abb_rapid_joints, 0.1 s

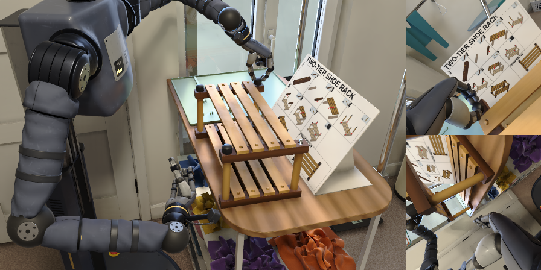R joints -14 32 -14 99 119 -79 55, 290 -99 129, -30 77 56, 24 63 -74, 96, tips 15 -12 123, 21 106 124, 4 106 125, -13 107 122, -28 104 102. L joints 88 75 -97 124 50 -66 68, 491 319 213, 0 0 -100, -99 -16 0, 17, tips 16 -31 124, 23 -63 126, 6 -63 125, -10 -41 66, -21 -39 60. Torso joints 816. Base. Camera 461 -967 806, -11 83 -55, 99 12 -1
T_ROB_R: MoveAbsJ [-13.8,31.6,-13.8,98.9,119.5,-78.9,54.9], vmax, fine, tool0;
T_ROB_R: g_MoveTo 96.0;
T_ROB_R: Set_thumb [15.0,-12.1,123.0];
T_ROB_R: Set_index [21.1,105.7,124.2];
T_ROB_R: Set_middle [4.0,106.4,125.3];
T_ROB_R: Set_ring [-12.5,106.7,121.6];
T_ROB_R: Set_little [-28.2,104.4,102.2];
T_ROB_L: MoveAbsJ [87.8,75.1,-97.3,124.4,49.9,-66.0,68.5], vmax, fine, tool0;
T_ROB_L: g_MoveTo 16.7;
T_ROB_L: Set_thumb [16.0,-31.0,124.2];
T_ROB_L: Set_index [23.3,-63.0,125.5];
T_ROB_L: Set_middle [6.2,-62.5,125.1];
T_ROB_L: Set_ring [-9.6,-40.6,65.8];
T_ROB_L: Set_little [-21.3,-38.8,60.0];
Set_torso [816.3];
Set_base [0.0,0.0,0.0];

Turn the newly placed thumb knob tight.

T_ROB_R: MoveAbsJ [-13.7,31.5,-13.8,98.9,119.4,-78.8,55.1], vmax, fine, tool0;
T_ROB_R: Set_thumb [14.9,-12.0,123.1];
T_ROB_R: Set_index [21.1,105.6,124.3];
T_ROB_R: Set_middle [3.9,106.3,125.3];
T_ROB_R: Set_ring [-12.6,106.7,121.6];
T_ROB_R: Set_little [-28.2,104.3,102.2];
T_ROB_L: MoveAbsJ [87.3,79.7,-97.3,120.2,62.9,-50.0,37.5], vmax, fine, tool0;
T_ROB_L: g_MoveTo 17.5;
T_ROB_L: Set_thumb [13.9,-30.0,125.2];
T_ROB_L: Set_index [24.0,-62.6,125.2];
T_ROB_L: Set_middle [5.5,-62.7,126.1];
T_ROB_L: Set_ring [-9.7,-40.6,65.9];
T_ROB_L: Set_little [-21.1,-38.8,60.0];
Set_base [-0.1,0.0,0.0];
